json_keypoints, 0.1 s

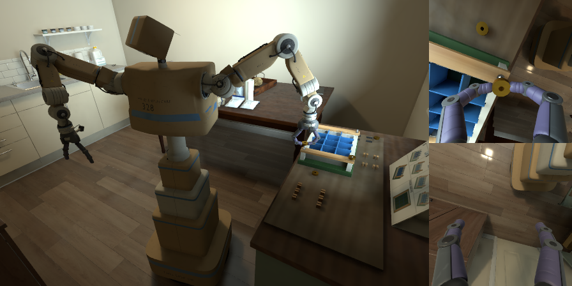R 295 -367 148, 0 0 -100, 0 100 0, 126, tips 0 -74 146, 0 74 147. L -91 657 115, 0 0 -100, 15 -99 0, 22, tips 0 21 129, 0 -18 129. Base. Camera 970 546 713, -82 -28 -49, -29 96 -6
{"right": {"points": [295.4, -367.4, 268.1, 295.1, -440.4, 148.1, 295.2, -294.3, 148.1], "thumb": [0.0, -74.4, 146.1], "index": [0.0, 73.6, 146.7]}, "left": {"points": [-91.4, 657.3, 234.8, -88.0, 636.3, 114.9, -94.3, 678.1, 114.8], "thumb": [0.0, 20.8, 129.4], "index": [0.0, -18.1, 129.4]}, "base": [0.0, 0.0, 0.000]}

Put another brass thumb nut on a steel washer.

{"right": {"points": [295.3, -367.2, 268.2, 295.0, -440.3, 148.2, 295.1, -294.2, 148.2]}, "left": {"points": [-90.5, 659.4, 230.7, -88.2, 645.7, 110.8, -92.3, 672.8, 110.7], "thumb": [0.0, 9.0, 123.1], "index": [0.0, 0.0, 120.1]}, "base": [-0.2, 0.0, 0.000]}
